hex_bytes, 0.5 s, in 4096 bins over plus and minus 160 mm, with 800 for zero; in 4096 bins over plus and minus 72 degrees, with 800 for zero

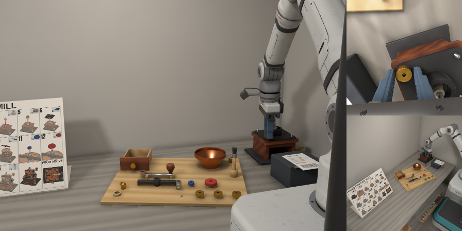R 326 380 1142, 3 100 4, 4 -4 100, 30. Base. Camera 488, -1 26 97, 100 3 0

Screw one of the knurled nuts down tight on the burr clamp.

7FC7F97F67F6805443B90800800800
